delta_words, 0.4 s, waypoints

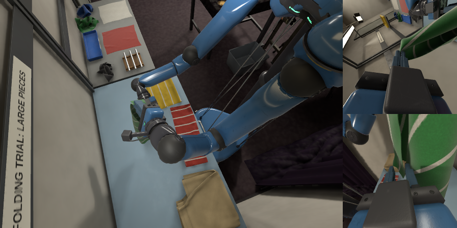R -106 750 296, 45 14 -88, -89 0 -45, 31. L -135 500 260, -54 35 77, -31 77 -56, 2. Base. Camera 1826, -4 91 41, 100 4 0

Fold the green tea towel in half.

R right 1 near 2 close 4 L right 0 tipaway 0 close 1 B500500500
